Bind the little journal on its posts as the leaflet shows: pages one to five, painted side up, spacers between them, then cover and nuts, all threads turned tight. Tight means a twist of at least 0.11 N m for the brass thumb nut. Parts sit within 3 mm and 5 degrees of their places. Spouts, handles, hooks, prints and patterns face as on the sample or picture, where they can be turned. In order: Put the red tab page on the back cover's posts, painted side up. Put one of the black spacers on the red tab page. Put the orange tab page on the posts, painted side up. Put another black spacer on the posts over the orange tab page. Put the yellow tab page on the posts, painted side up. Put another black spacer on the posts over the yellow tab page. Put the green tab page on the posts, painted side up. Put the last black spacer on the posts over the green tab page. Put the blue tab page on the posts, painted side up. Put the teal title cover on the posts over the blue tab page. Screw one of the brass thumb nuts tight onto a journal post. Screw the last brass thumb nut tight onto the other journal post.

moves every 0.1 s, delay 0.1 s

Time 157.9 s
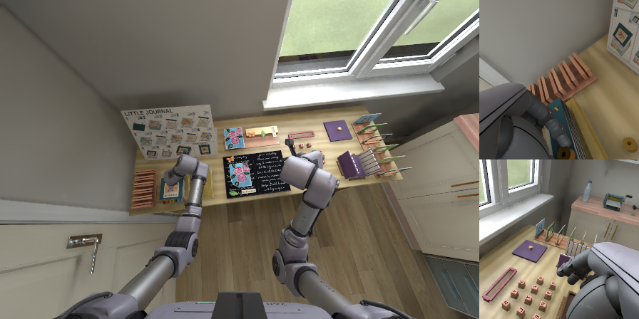C569 R560644308493590542599500517096t515488623i526605624m505606625r484606622l460602603e541651217 L419709305501600500599499512003t515468624i521442625m505457570r489459562l473462556e453650230

L498501499500543500500m500500497r500500497l500500498
L498501500500542500500m500500497r500499497l500499498
L498500500501542500500
L499500500501542499500m500500497r500499498l500499498
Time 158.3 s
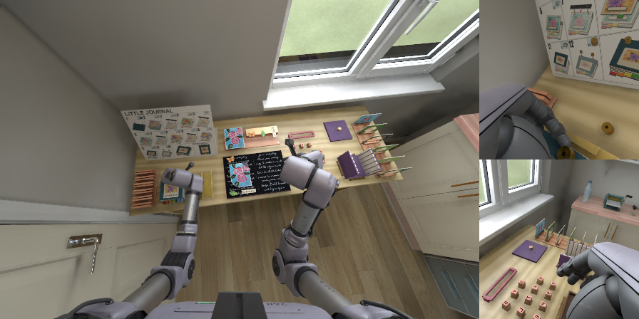C569 R560644308493590542599500517096t515488623i526605624m505606625r484606622l460602603e541651217 L418710305500600499587500451003t515468624i521442625m505456566r488459558l473462554e451653214

L499500500501542499500
L499500501501542499500m500499498r500499498l500499498
L499500501500543500500
L499500502500542500500
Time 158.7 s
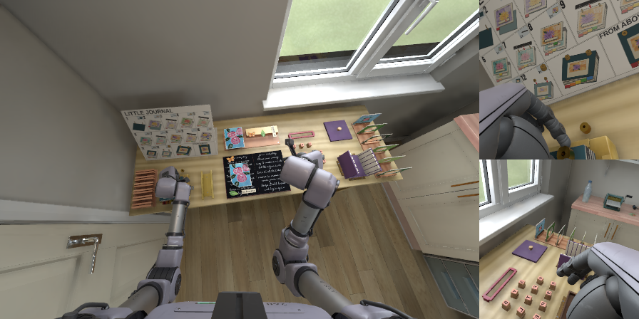C569 R560644308492590542599500517096t515488623i526605624m505606625r484606622l460602603e541651217 L418710305500600499541500409003t515468623i521442625m505456564r488458556l472461552e441654204

L500500502500543499500
L500500501500542498500
L500500501500541498500
L500500502500542499500
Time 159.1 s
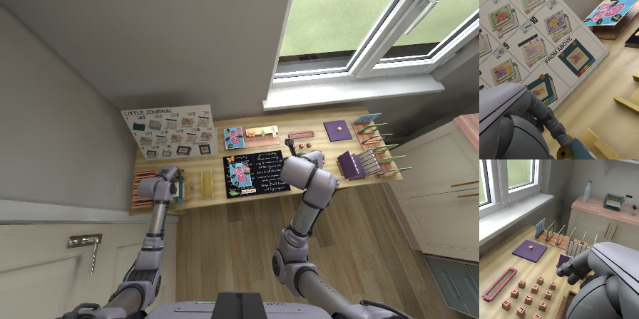C569 R560644308493590542599500517096t515488623i526605624m505606625r484606622l460602603e541651217 L418710306499600500480499402004t515468623i521442625m505456563r488458556l472461551e426652203

L500500502500543499500
L500500502500543499500
L501499501499542498500
L501499501499542498500
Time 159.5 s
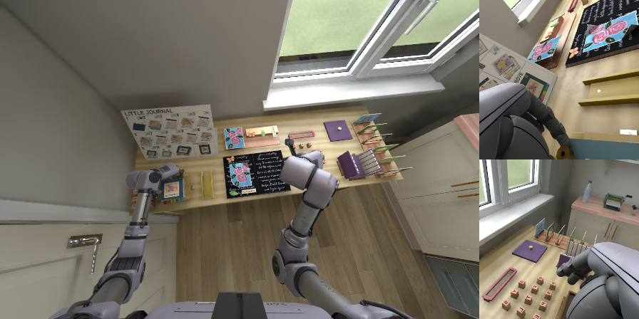C569 R560644308493590542599500517096t515488623i526605624m505606625r484606622l460602603e541651217 L418710306499600501426499433003t514467623i521442625m505456563r488458556l472461551e414648212

L502500501499543499500
L502500501499542499500
L502499500499542499500
L502499500499542499500
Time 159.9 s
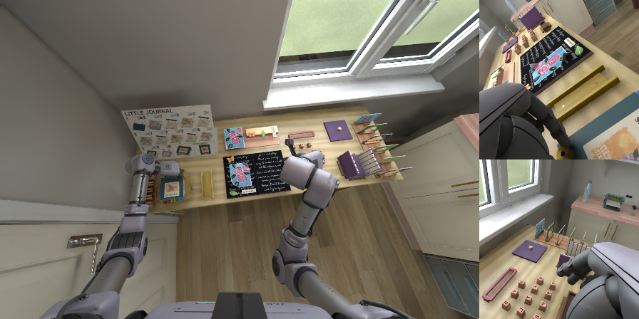C569 R560644308493590542599500517096t515488623i526605624m505606625r484606622l460602603e541651217 L419710307500600501400500490003t514467623i521442625m505456563r488458556l472461551e414644230

L502500500499542500500
L502500500499541500500
L502499499499540500500
L502499499499535500500
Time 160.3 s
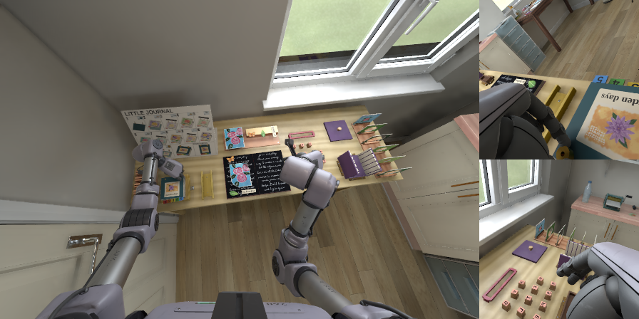C569 R560644308493590542599500517096t515488623i526605624m505606625r484606622l460602603e541651217 L419710307500600501413500550003t514467623i521442625m505456563r488458556l472461551e422639248

L502500499499529500500
L501499499499522501500
L501499499499515501500
L501500499499508501500
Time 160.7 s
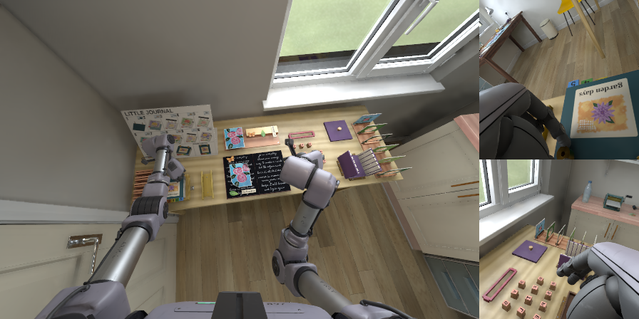C569 R560644308493590542599500517096t515488623i526605624m505606625r484606622l460602603e541651217 L420710306500600501439500579003t514467623i521442625m505456563r488458556l472461551e430635257

hold
L500500500500500500500
hold
hold
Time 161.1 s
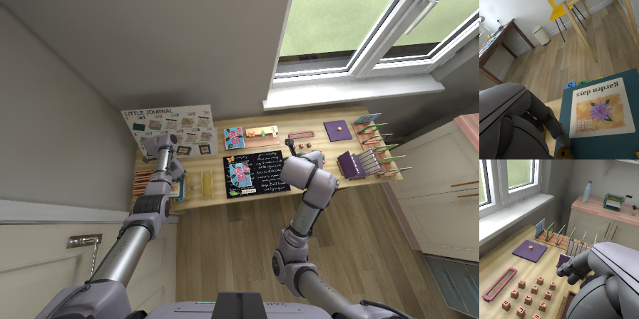C569 R560644308493590542599500517096t515488623i526605624m505606625r484606622l460602603e541651217 L420710306500600500443500582003t514467623i521442625m505456563r488458556l472461551e432634258

Lt503491497i499509497m500500499l500499500
Lt501497499i500503499m500500499
Lt500501500i500499500m500500501l500501500
Lm500500501l500501500
Lt500501500i500499500
hold
Lt500503500i500497500
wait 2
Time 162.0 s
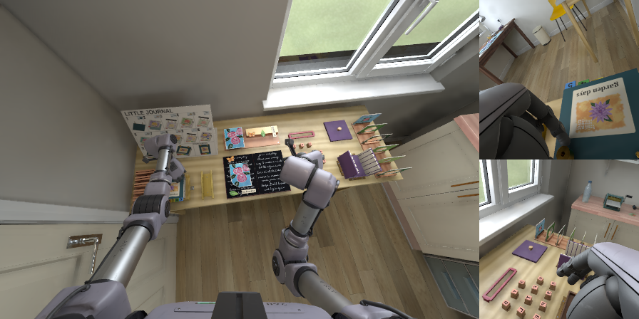C569 R560644308493590542599500517096t515488623i526605624m505606625r484606622l460602603e541651217 L420710306500600500443500582008t514471624i522439625m505456564r488458556l472461551e432634258

Li500497500m500501505r500502505l500501504
L500499500500499500500t501501500i500497500m500501507r500501505
L501498501500492500500t501501501m500501507r500500506l500501505
L501498502500484500500m500500506r500501506l500501505
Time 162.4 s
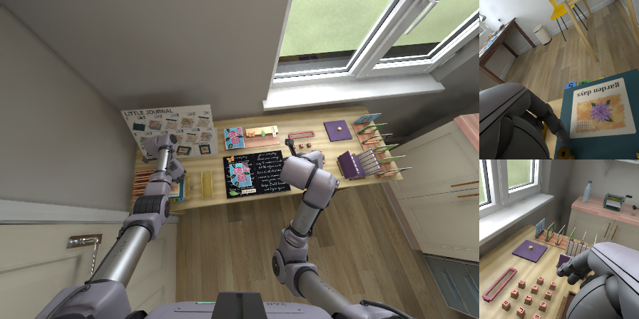C569 R560644308493590542599500517096t515488623i526605624m505606625r484606622l460602603e541651217 L420709306500600500441500581011t514472624i522435625m505457569r488459560l473462555e432634258

L500499502500475500500
L500498501500467500500r500501503
L499499501500457500500
L498500500500449500500r500500501
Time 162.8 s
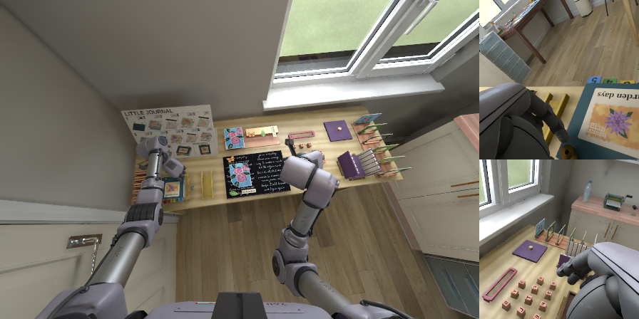C569 R560644308493590542599500517096t515488623i526605624m505606625r484606622l460602603e541651217 L420709307499600500413499550012t515473625i522435625m505457574r489460565l473463559e426637252

L498500500501445499500
L499500500501445499500
L499500499501445499500
L499500499501446499500
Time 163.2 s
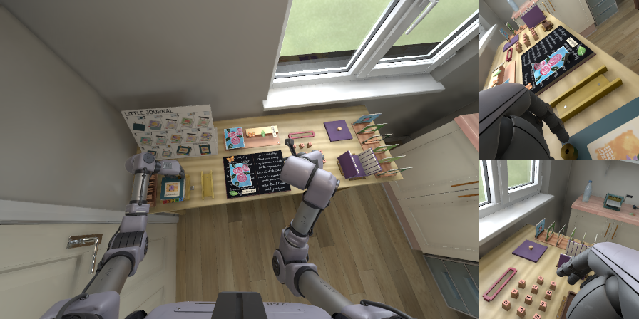C569 R560644308492590542598500517096t515488623i526605624m505606625r484606622l460602603e541651217 L419709307499600499404499472012t515473625i522435625m505457574r489460566l473463559e415644231

L499500499501445500500
L499500499501446500500
L500500499502445500500
L499500499501445501500
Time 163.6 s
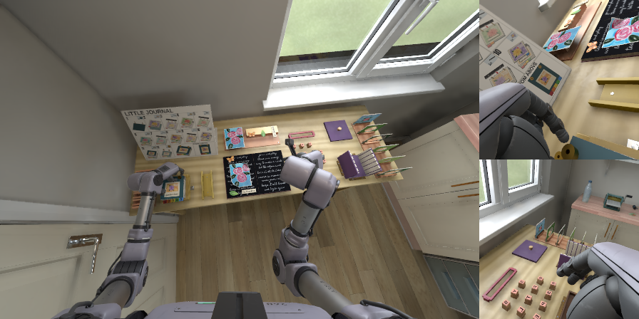C569 R560644308493590542599500517096t515488623i526605624m505606625r484606622l460602603e541651217 L419709307500600498455499411012t515473625i522435625m505457574r489460566l473463559e416649210

L500500499501446501500
L500500499501445501500
L501500498500445502500
L501500499500446502500
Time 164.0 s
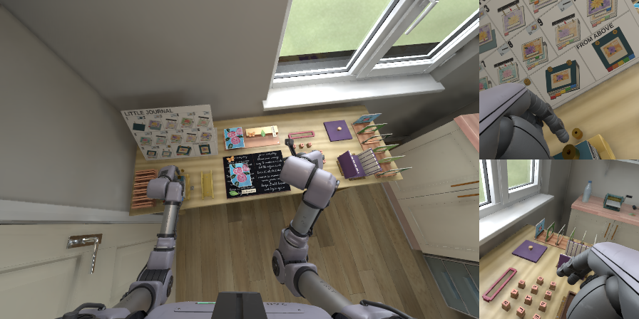C569 R560644308493590542599500517096t515488623i526605624m505606625r484606622l460602603e541651217 L418709306502600499534499406012t515473625i522435625m505457574r489460566l473463559e435653203

L502500500500445502500
L502500499500445502500
L502499500500445501500
L502499500499445501500
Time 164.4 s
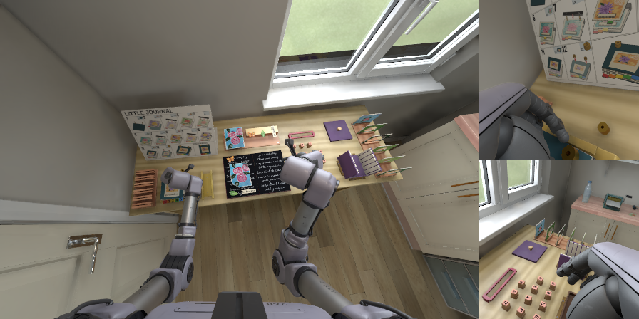C569 R560644308493590542599500517096t515488623i526605624m505606625r484606622l460602603e541651217 L419709305501600501592499460012t515473625i522435625m505457574r489460566l473463559e451653212

L501499500499445501500
L502499500499446501500
L502499500498444501500
L502499501498446500500
